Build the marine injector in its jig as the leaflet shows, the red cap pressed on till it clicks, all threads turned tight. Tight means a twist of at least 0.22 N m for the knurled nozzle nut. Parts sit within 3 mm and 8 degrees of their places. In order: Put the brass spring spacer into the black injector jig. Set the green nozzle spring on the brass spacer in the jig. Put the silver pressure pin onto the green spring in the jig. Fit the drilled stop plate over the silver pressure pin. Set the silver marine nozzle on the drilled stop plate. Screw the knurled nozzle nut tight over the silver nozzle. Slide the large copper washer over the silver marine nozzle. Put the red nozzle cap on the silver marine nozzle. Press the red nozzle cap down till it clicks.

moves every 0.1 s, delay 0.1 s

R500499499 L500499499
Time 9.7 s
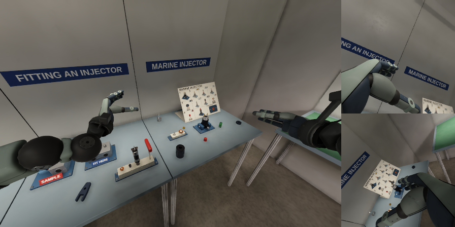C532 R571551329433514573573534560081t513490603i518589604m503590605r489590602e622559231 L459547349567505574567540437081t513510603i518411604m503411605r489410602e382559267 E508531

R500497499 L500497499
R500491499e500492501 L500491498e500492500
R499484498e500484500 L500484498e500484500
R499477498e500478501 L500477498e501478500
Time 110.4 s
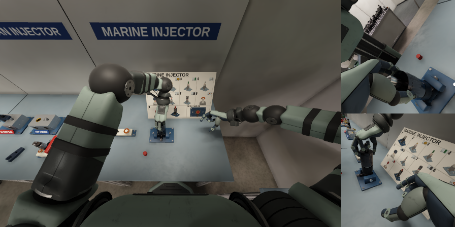C555 R544630323451582471449500586037t512506604i513573606m505537562r492534555e615553266 L485631329500600502517498599043t519490605i520434605m504434605r492464547e466545300 E500554

Rt500489500i500512499
Rt500486499i500513499 Lt484468490i499517497
Rt500488498i500510498
Rt500493499i500505499
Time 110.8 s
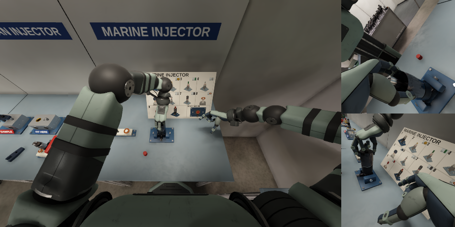C555 R544630322451582471449500586057t512492604i513587604m505537562r492534555e615553266 L485631329500600502517498599043t518490605i520434605m504433605r492464547e466545300 E500554

hold
hold
Rt500501500i500499500 Lt495470492i498515497m501515496r500499500
Rt500504501i500496501 L499500499t503488499i499507499m500506499
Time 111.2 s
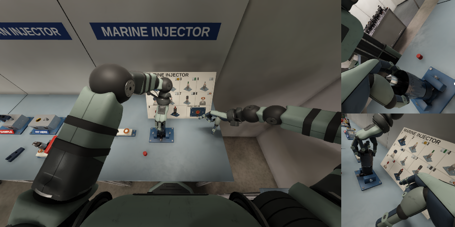C555 R544630322451582471449500586061t512490603i513589604m505537562r492534555e615553266 L485631329500600502517498598042t502488603i522433605m505434605r492464547e465545300 E500554

Rt500507501i500493501 Lt508502501i499500500m499499500r500501500
Rt500509499i500491498 Lt507502501i499499500r500501500
Rt500510494i500490493 Lt505501500m500499500
Rt500511489i500490489 Lt503501500i500499500m500499500
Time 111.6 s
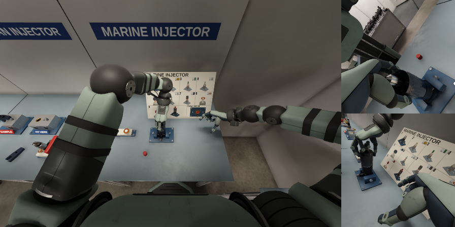C555 R544630322451582471449500586044t512500603i513577602m505537562r492534555e615553266 L485631329500600502518498598048t508492604i521431605m504432605r492465547e466545300 E500554

Rt500506492i500497494 Lt502502500i500498500m500498500
Rt500503494i500497494 Lt502506500i500495500m500494500r500500501
Rt500501499i500499499 Lt503507500i499492500m500491500r500501504
Rt500505499i500494499m500500499r500500499 Lt502507500i499491500m501490500r500502505
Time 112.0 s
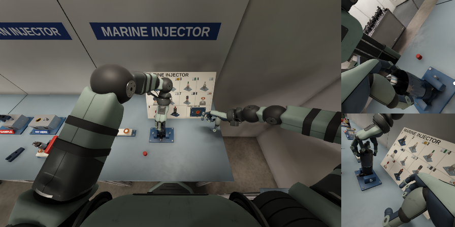C555 R544630322451582471449500586034t513507594i513571594m505537562r492534555e615553266 L485631329500600502519498598058t511497604i521426605m504426605r492465548e466545300 E500554

Rt500501498i500500499m500500501r499500500 Li499495500m501494500r500502505
Rt500503500i500497499m500499500 Lt501501501m501498500r500500505
Rt500498499i500502499 L499499499500499500500
Rt500499499 L499499499500483500500m500501500
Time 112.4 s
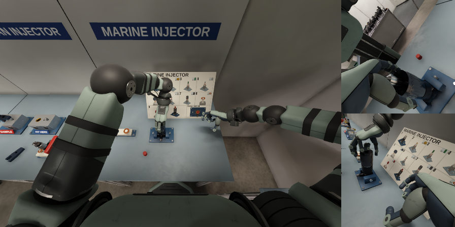C555 R544630322451582471449500586030t513509593i513569593m505536562r491534555e615553266 L485631329500600502518498598067t512500605i520421606m506421605r492466554e466545300 E500554

Rr501500500 L499499498501461500500
Rm500501500 L498499498500448500500
L498499499500444500500
L499499499500443500500
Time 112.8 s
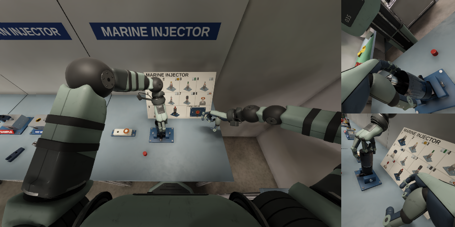C555 R544630322451582471449500586033t513508592i513570593m505537562r492534555e615553266 L485632329499600502453498588066t512500605i520421606m505421605r492466555e450541301 E500554

L500499499500443500500
R497491499 L500499499500443500500e459484488
R491480499500502500500 L499499499501443500500
R479473500499504501500 L499499499501443500500
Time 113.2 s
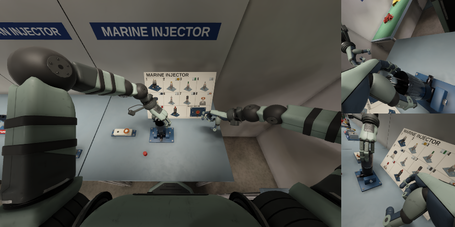C555 R541625323450582472451500587033t513508592i513570593m505537562r492534555e615552265 L485632329498600501401498514066t512500605i520421606m505421605r492466555e433534296 E500554

R467471500499505501500e492488507 L499499500501443500500
R458473501500506501500 L499499500501443500500
R453477502500508501500 L499499501501443500500
R449481502500508502500 L494496506501459499500
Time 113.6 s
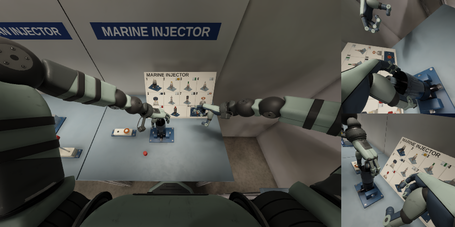C555 R526616324447581476458500591033t513508592i513570593m505537562r492534555e610545270 L485632329498600501417499444066t512500605i520421606m505421605r492466555e431527291 E500554

R448485501500508502500 L485491514500481498500
R447489502500508502500 L472489518498495497500
R445493502499508502500 L461488518497498497500
R444498501499509502500 L452490511497498496500
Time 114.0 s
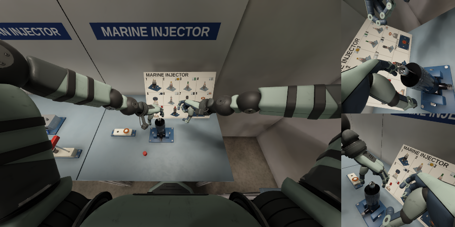C555 R504611325443580481469500595033t513508592i513570593m505537562r492534555e594537283 L475628335502600498428500430066t512500605i520421606m505421605r492466555e424525287 E500554

R446504501500509502500 L449494502497498495500
R448510501500509502500e446500530 L447497496496498495500
R450515501500509502500e444506527 L447499494496497495500
R452520501500509502500e442511524 L448500493496497495500
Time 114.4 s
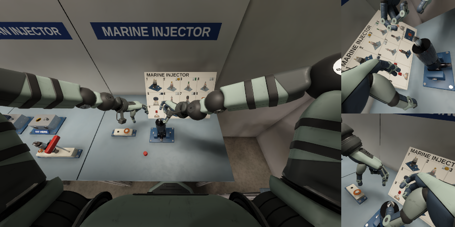C555 R482615327439578489482500598033t513508592i513570593m505537562r492534555e572536295 L453626335510599493431502428066t512500605i520421606m505421605r492466555e408528280 E500554

R454524501500508502500e442516520 L447500492495497496500
R456527501500508502500e443522517 L448499492495497496500
R458530501500508501500e445527513 L448499492496497496500
R459532501500508501500 L448500493496497495500
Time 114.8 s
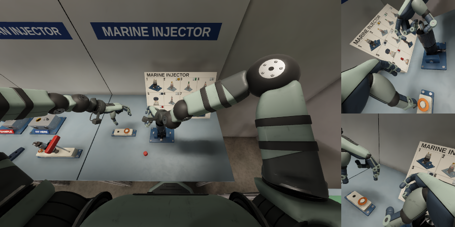C555 R461629328436577496495500600033t513508592i513570593m505537562r492534555e548544302 L428626331518598487434502425066t512500605i520421606m505421605r492466555e395532270 E500554

R460533501500508502500 L448500493495498495500
R461534501500508502500 L448500493495498496500
R463535501500508501500e462548500 L448499493496497496500
R467535500500507501500e473556500 L448499492496497495500
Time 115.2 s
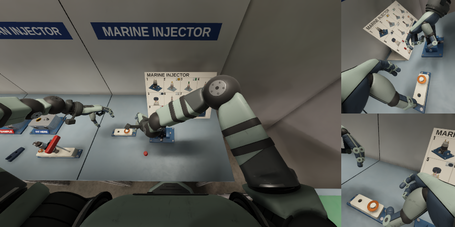C555 R446642329435576503504501600033t513508592i513570593m505537562r492534555e529561303 L409627329524595482437501422066t512500605i520421606m505421605r492466555e388538264 E500554

R473535500500506501500e481556499 L448499492496497495500
R483530501500504501500e489546496 L450500493496497496500
R492524500500502501500e495533496 L453500493496497496500
R498515499e497521496 L461500493496498497500
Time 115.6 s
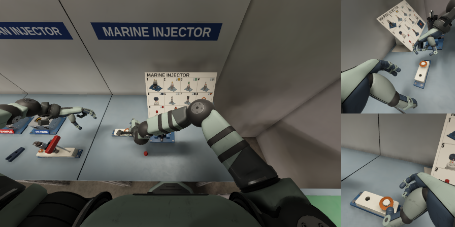C555 R437654330434575506511501599033t513508592i513570593m505537562r492534555e525580302 L387627326532592477440501420066t512500605i520421606m505421605r492466555e382547261 E500554

Re500509499 L470498495497498498500
L482499496
L494498498500500499500
hold
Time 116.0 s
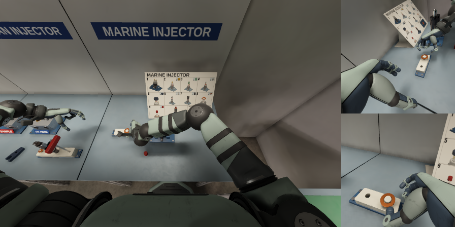C555 R437656329434575506511501599033t513508592i513570593m505537562r492534555e525582302 L378627325535591475441500419066t512500605i520421606m505421605r492466555e380552262 E500554

L502499499500500500500
hold
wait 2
R502500500500501500500 L503498498
hold
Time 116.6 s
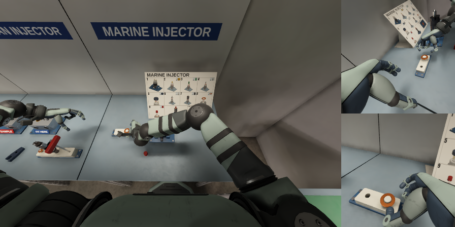C555 R437656330434575507511501599033t513508592i513570593m505537562r492534555e525582302 L379627325534591475441500419066t512500605i520421606m505421605r492466555e380552262 E500554

R502499499500500500500 L502498498
hold
hold
R495506500t500502499i500498499e496510497
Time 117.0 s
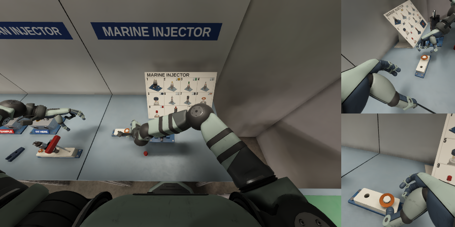C555 R437656330434575507511501599033t513508592i513570593m505537562r492534555e525582302 L379627325534591475441500419066t512500605i520421606m505421605r492466555e380552262 E500554

R490513500t500505499i500495499e492521493
R488514500e492523492
R491511500e494519493
R496506499t501505500i501495500e495512495
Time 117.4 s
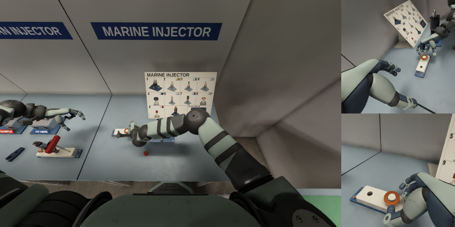C555 R433661330434575506511501599026t513512591i513566592m505537562r492534555e523590300 L379627325534591475441500419066t512500605i520421606m505421605r492466555e380552262 E500554

Ri501495500e498505498
R501499499i501495500
Ri500495500
Ri500495500
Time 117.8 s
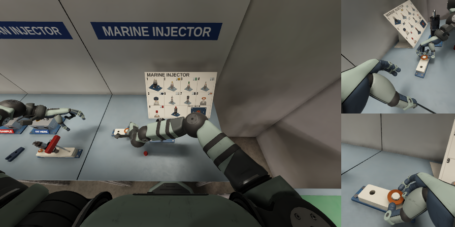C555 R432662330434575507511501599020t514516591i514560592m505537562r492534555e522591300 L379626325534591475441500419066t512500605i520421606m505421605r492466555e380552262 E500554

Rt499499499i500498499
Rt500502499i501497498m500500498r500500498
Rt500503499m500500497
R501497499t501505499i501495499r500500497
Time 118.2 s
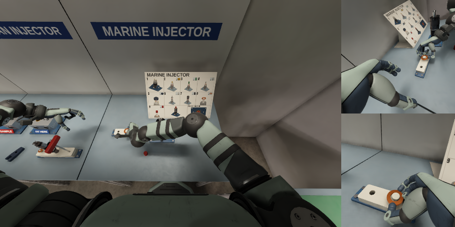C555 R432662330434575506511501599019t514517591i514559591m505537560r492534554e522591300 L379626325534591475441500419066t512500605i520421606m505421605r492466555e380552262 E500554

R502488499501499500500t500504499m500500497e506498503
R504476499501497500500t500504499r500500498e513494507
R510463500500494500500t500504499i501493498m500500497r500500498e522484512
R517456500500491500500t500503499i501494498r500500498
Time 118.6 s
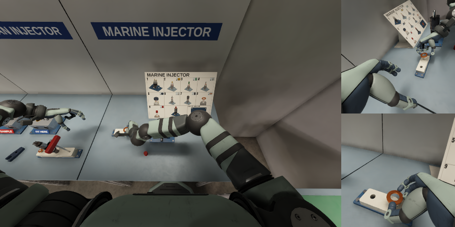C555 R435651330434575503505501600018t514517591i514559592m505537557r492534551e528588303 L379627325534591475441500419066t512500605i520421606m505421605r492466555e381552262 E500554

R528455499500489501500t500501499i500496498m500500498r500500498
R537459497500488501500r500501499e545461514
R544463497499487500500t500502499e550462510
R546466497499486500500i501495499e554469504
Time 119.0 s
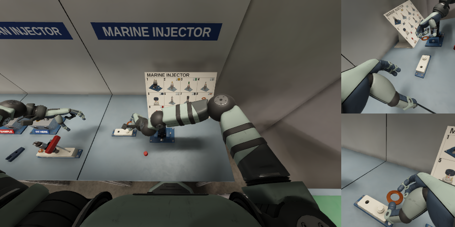C555 R450635329434575491487501599018t514517591i514559592m505537555r492535550e547572308 L379627325534591475441500419066t512500605i520421606m505421605r492466555e380552262 E500554

R547467497500486500500t500503499i501495498
R548467497500486500500t500504499i501494498r499501499
R548469497500486500500t500504498m500500499
R548472497499486500500m500501498r500501498
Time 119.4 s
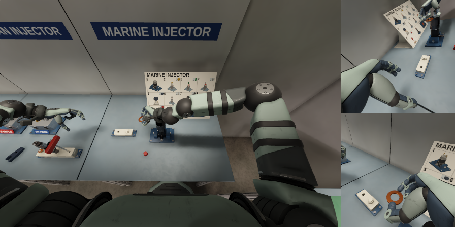C555 R468623328437575480470501595018t514517591i514559592m505537555r491536549e571561305 L378627325534591475441500419066t512500605i520421606m505421605r492466555e380552262 E500554

R547479498499485500500e549492481
R543489498500486500500e541500482
R529503498500490500500t500503499
R515513499500494500500t500501499i501495498m500499501
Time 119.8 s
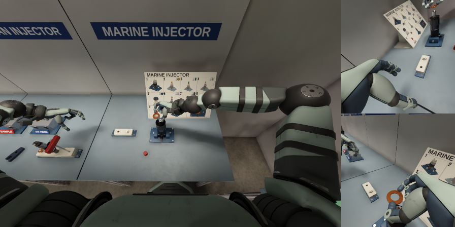C555 R484618327441574468453501588018t514518591i514559592m505538553r492536547e587559298 L378626325534591475441500419066t512500605i520421606m505421605r492466555e379552262 E500554

R505511500t499501499m500499502r500499502
R501504499500499500500
Ri500496499m500500502r500499502
hold
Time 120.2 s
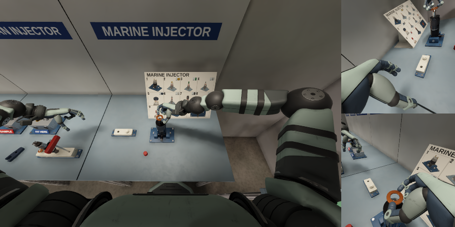C555 R485621327442574466451501587018t513517591i514559592m505537555r492535549e589561297 L378627325534591475441500419066t512500605i520421606m505421605r492466555e380552261 E500554

hold
hold
R501501500501500501500
R502501500502500502500
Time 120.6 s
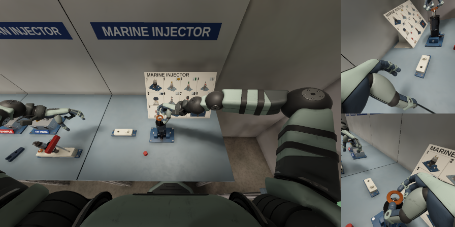C555 R485621327442574467450500587018t513517591i514559592m505537556r492535550e589561298 L378626325534591475441500419066t512500605i520421606m505421605r492466555e380552262 E500554

R503502499503500504500
R503502499503500504500
R502506499
R501510499501500501500
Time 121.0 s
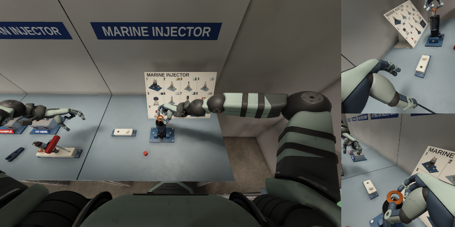C555 R486623327439573469450495587018t513517591i514559592m505537556r492535550e590564297 L378626325534591475441500419066t512500605i520421606m505421605r492466555e380552262 E500554

R500513499
R501513499
R501513499
R501511499
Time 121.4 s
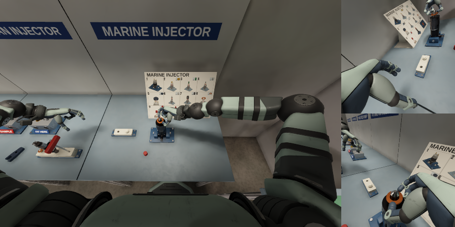C555 R486629327439573469451495587018t513517591i514559592m505537556r492535550e590568298 L378626325534591475441500419066t512500605i520421606m505421605r492466555e380552262 E500554

R501506499
hold
hold
hold
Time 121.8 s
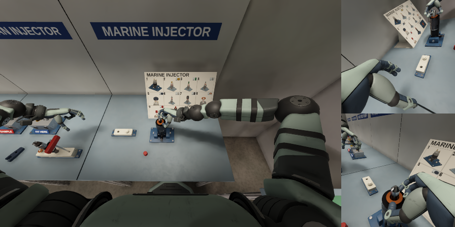C555 R486630327439573469451495587018t513517591i514559592m505537556r492535550e590569298 L378626325534591475441500419066t512500605i520421606m505421605r492466555e380552262 E500554

Rt500501500i500498499 L513503495500499499500t500498500i500503500m500504500
R501498499t500499500i500499500 L525509491499497498500t500495500i500506500m500507500
Ri500501500 L536513488498496497500t500492500i500509500m500510500
R503498499 L542515486498496496500t500490500i500505500m500505500
R511495504t500498500i500504500m500500501r500500501 L547517485498495496500t500497500i500504500m500505500
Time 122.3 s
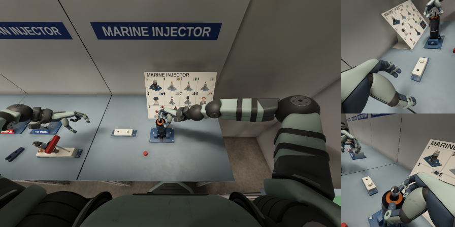C555 R486629327439573469451495587019t513517591i514559592m505537556r492535550e590568298 L389631322539589475445501417052t513494605i520428606m505430605r492466555e380549259 E500554

R521491508t499495500i499507500m500499503r500499503 L548518484498495496500t500498500i500504500e497501493
R532488510t499492501i499509499m500500504r500499504 L549519484498495495500t500498500
R540488508499500499500t499491503i499509501m500500504r500499504 L549519484498495495500
R546492502t500495502m500500503e528497477 L548518484497495495500t500499500m500502500
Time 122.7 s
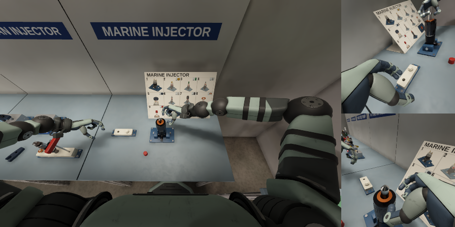C555 R498625331439573469451495587031t512509592i513569592m505537560r492534554e598565292 L412641315547585476452501412044t513490605i520433606m505433605r492466555e378550256 E500554

R549495496499500499500e533500471 L548518484498495495500t500492499i500505499m500505499r500500499
R551499491499500500500m500500501r500500501 L548519484498495495500t500500499i500501500m500501500r500500501
R551500489499500500500 L548519484498495496500t500501500i500499500m500498500
R550501488498500499500 L547518485498495496500t500503500
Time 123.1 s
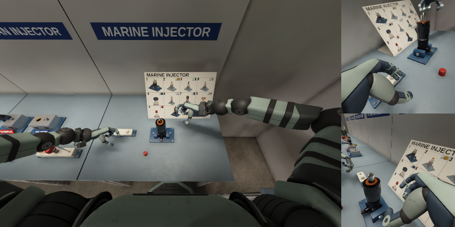C555 R518625328439573468451497587035t513507593i513571593m505537562r492534555e611566279 L432649309555580476459501409040t513487604i520434605m505435605r492466555e377557258 E500554

R548500489 L546518485498494495500
R546500489499499499500 L543518486498495495500
R543501490499499499500 L539516487498495496500
R535500492 L531512490498496497500
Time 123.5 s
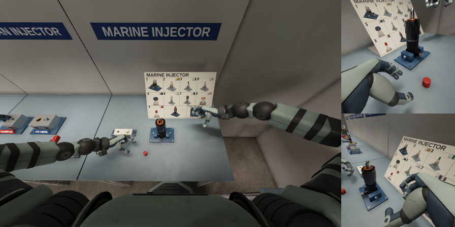C555 R535625325440573467451499587035t513507593i513571593m505537562r492534555e619567265 L448656304561576478465501407043t513488604i520433605m505433605r492466556e377567265 E500554

R526500494499500500500 L522508492499497497500
R514500496 L511505495
hold
hold
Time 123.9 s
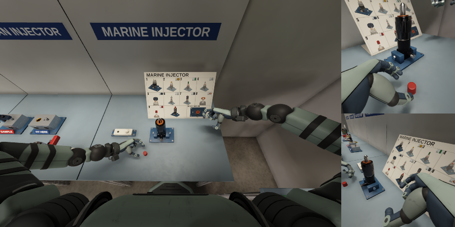C555 R545625323440572466451500587035t513507593i513571593m505537562r492534555e621567260 L456659302564574479468501405043t513488604i520433605m505433605r492466556e379571269 E500554

hold
L500499499
hold
hold
R499500499
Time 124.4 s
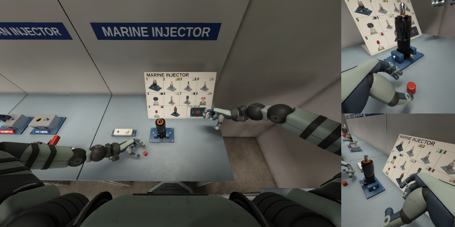C555 R544625323440572466451500587035t513507593i513571593m505537562r492534555e621567260 L456659302564574479468501405043t513488604i520433605m505433605r492466556e379571269 E500554

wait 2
R500499499
hold
L503503498t500496500i500503500m500503500
L508510497t500494500i500505500m500505500
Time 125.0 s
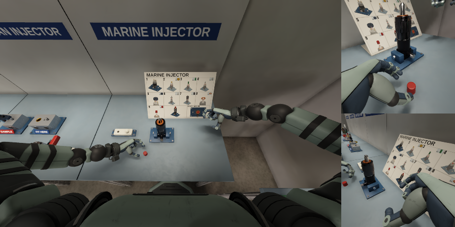C555 R544625323440573466451500587035t513507593i513571593m505537562r492534555e621567260 L457660302564574479468501405042t513488604i520434605m505434605r492466556e379572269 E500554

L511514496i500505500m500505500
L511514496500500501500t500496500i500505500m500505500
L508510496t500496500i500505500m500505500
Lt500496500i500505500m500505500
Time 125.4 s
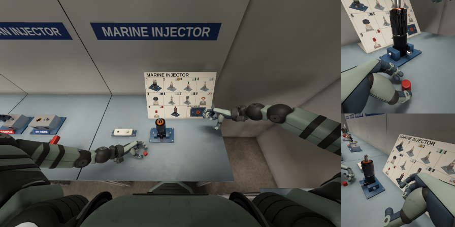C555 R544625323440572466451500587035t513507593i513571593m505537562r492534555e621567260 L461665300563574479467500405030t513483604i520440605m505439605r492466556e383576275 E500554

Lt500496500i500505500m500505500
Lt500496500i500505500m500505500
Lt500496500i500505500m500505500
Lt500496500i500505500m500505500
